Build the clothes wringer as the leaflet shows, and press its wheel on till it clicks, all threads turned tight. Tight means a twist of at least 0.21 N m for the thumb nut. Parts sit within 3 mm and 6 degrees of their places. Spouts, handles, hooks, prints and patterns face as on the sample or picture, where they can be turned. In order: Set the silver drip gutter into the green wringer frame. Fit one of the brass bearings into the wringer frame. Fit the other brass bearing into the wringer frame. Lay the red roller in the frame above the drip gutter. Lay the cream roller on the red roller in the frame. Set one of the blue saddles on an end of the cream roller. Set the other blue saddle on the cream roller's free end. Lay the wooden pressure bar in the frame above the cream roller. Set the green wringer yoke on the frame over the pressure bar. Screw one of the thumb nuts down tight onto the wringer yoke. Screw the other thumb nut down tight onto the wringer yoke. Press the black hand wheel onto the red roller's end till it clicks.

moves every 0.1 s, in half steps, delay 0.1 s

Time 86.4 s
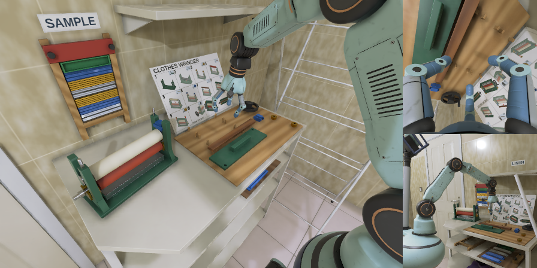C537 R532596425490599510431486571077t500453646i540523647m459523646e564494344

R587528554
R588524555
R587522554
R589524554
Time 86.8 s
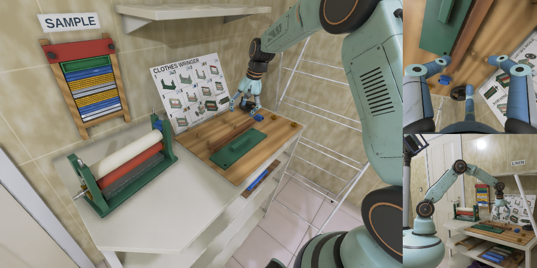C537 R551602437490599510431486571077t500453646i540523647m459523646e570499352

R589526554
R585524552
R578524550
R567524541
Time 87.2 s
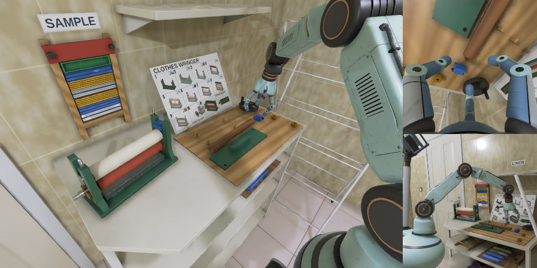C537 R571607448490599510431486571077t500453646i540523647m459523646e578507362

R548522528
R529518517
R512510508
hold
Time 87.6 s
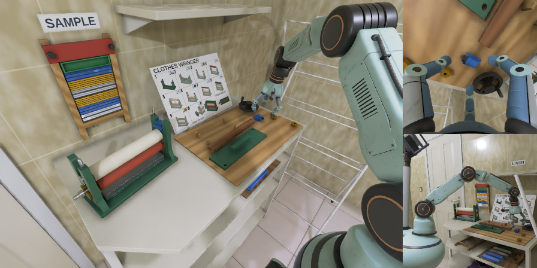C537 R580611454490599510431486571077t500453646i540523647m459523646e583513367

hold
R499514498500502500500t500501500m501500500
R499532498
R499544498
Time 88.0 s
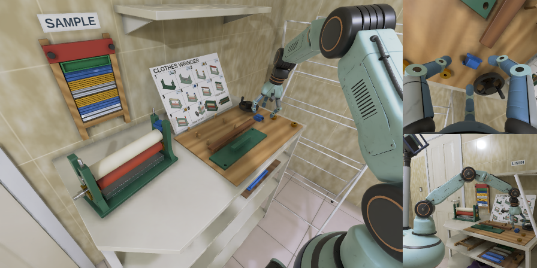C537 R580614454491599510432486572077t500453646i540523647m460523646e584514368

R499544498
R499538498
R499528498
R500516500
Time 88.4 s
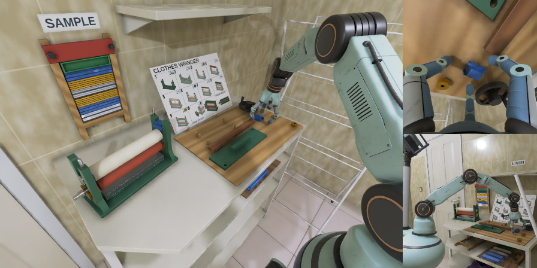C537 R580622453491599510432486572076t500454646i540523647m460523646e583518370

R500506500
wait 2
Rt500499500i491495501m509495501
Ri494497503m506497503
Ri489494499m510494499
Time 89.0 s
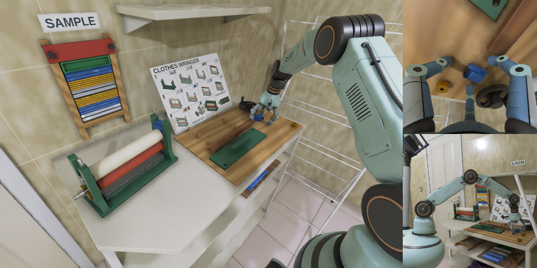C537 R580624453491599510432486572074t500454646i539522647m462522647e583519371

Ri488493498m512493498
Ri487492497m512493497
Ri489494498m510494498
Ri490494498m510494498
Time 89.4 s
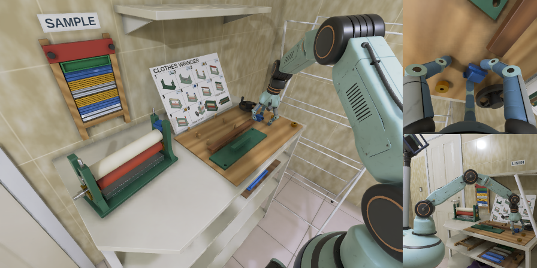C537 R580624453491599510432486572054t500453646i525514646m475515646e583519371

Ri490494497m509495498
Ri489495497m510496498
Rm511497498
hold
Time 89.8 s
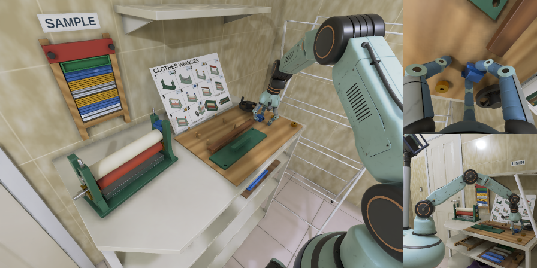C537 R580623453491599510432486572045t500453646i520509646m479510646e583519371

Rm511498497
R500498500i490499497
R500484500
R496466498
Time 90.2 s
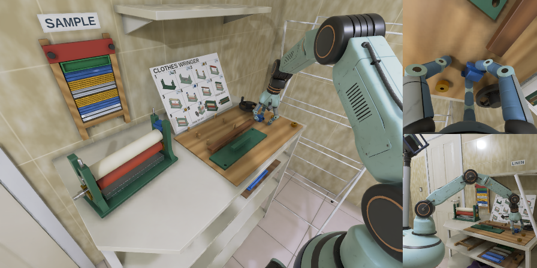C537 R580623453491599510432486572045t500453646i521508646m479510647e583518371

R486452486
R472448471
R454450455
R437452440
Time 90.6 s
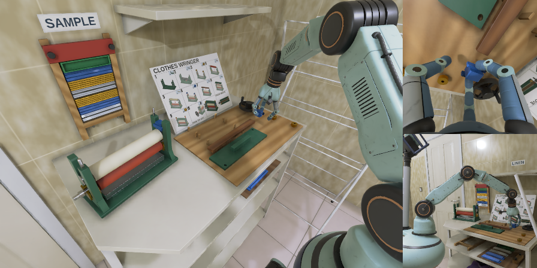C537 R575613449491599511432486572045t500453646i521508646m479510647e582512366

R425456432
R422462429
R422466429
R422468429497498500500
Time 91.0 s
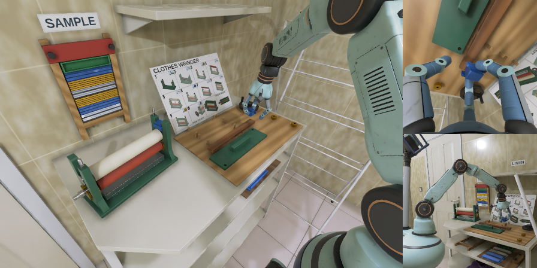C537 R559604434491599511432486572045t500453646i521508646m479510647e575500354

R420470429
R420472429498498501500
R420474429498496501500
R418476430
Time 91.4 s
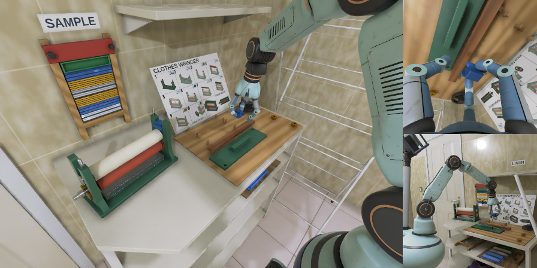C537 R541597419491599511431486571045t500453646i521508646m479510647e569491342

R417476431498498501500
R416476434498498501500
R415476432498496501500
R416480434
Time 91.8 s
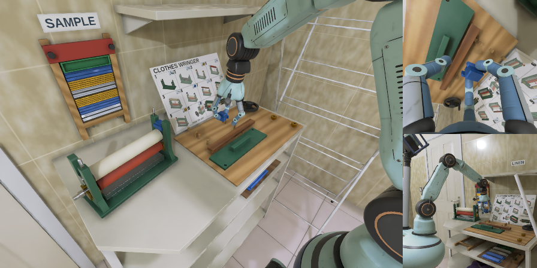C537 R523592404490599510429486569045t500453646i521508646m479510647e565487332

R415480435500496500500
R415480435
R415480435497496500500
R413480434
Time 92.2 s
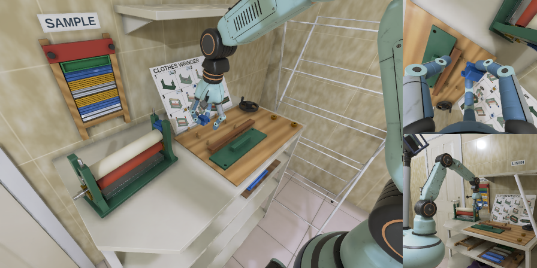C537 R504588390491599510427486567045t500453646i521508646m479510647e561485325

R413480436498498501500
R412482435498496501500
R413484436
R414482438500498503500
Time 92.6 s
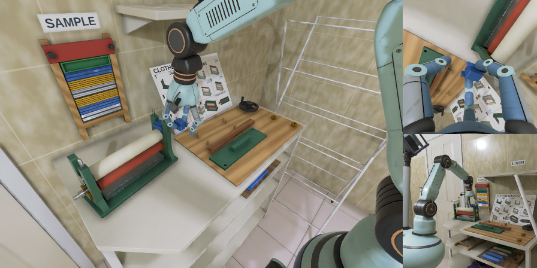C537 R485583375491599509426487566045t500453646i521508646m479510647e555486322

R414482438500496503500
R413482436
R413484436
R412484435500498500500
